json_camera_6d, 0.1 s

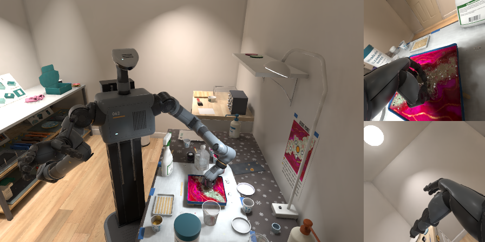R -333 101 554, 73 24 -64, -67 4 -74, 96, tips 17 -13 122, 29 106 123, 6 107 125, -18 107 121. L 157 373 1212, 0 90 43, 83 -24 50, 0, tips 17 -33 108, 25 -56 109, 6 -44 69, -13 -41 62. Base. Camera 881, 2 -91 -42
{"right": {"position": [-0.333, 0.101, 0.554], "rotation": [0.151, -0.971, -0.185, -0.668, 0.038, -0.744], "gripper": 0.096, "thumb": [0.017, -0.013, 0.122], "index": [0.029, 0.106, 0.123], "middle": [0.006, 0.107, 0.125], "ring": [-0.018, 0.107, 0.121]}, "left": {"position": [0.157, 0.373, 1.212], "rotation": [-0.556, -0.358, 0.750, 0.831, -0.235, 0.504], "gripper": 0.000, "thumb": [0.017, -0.033, 0.108], "index": [0.025, -0.056, 0.109], "middle": [0.006, -0.044, 0.069], "ring": [-0.013, -0.041, 0.062]}, "base": [0.000, 0.000, 0.000]}

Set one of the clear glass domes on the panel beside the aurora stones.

{"right": {"position": [-0.333, 0.101, 0.554], "rotation": [0.151, -0.971, -0.185, -0.668, 0.038, -0.743], "gripper": 0.096, "thumb": [0.017, -0.013, 0.122], "index": [0.029, 0.106, 0.124], "middle": [0.006, 0.107, 0.125], "ring": [-0.018, 0.107, 0.121]}, "left": {"position": [0.157, 0.371, 1.213], "rotation": [-0.556, -0.358, 0.750, 0.831, -0.235, 0.504], "gripper": 0.000, "thumb": [0.018, -0.035, 0.107], "index": [0.025, -0.053, 0.108], "middle": [0.006, -0.044, 0.070], "ring": [-0.013, -0.041, 0.062]}, "base": [0.000, 0.000, 0.000]}
